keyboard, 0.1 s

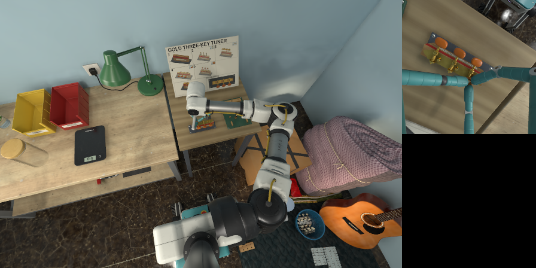R -23 996 514, 0 100 0, -97 0 -25, 6, tips 0 -8 166, 9 5 167, -8 4 167. Base. Camera 1052, 0 91 41, 100 0 0

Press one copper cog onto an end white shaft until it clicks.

> a1 f1 s1 x6
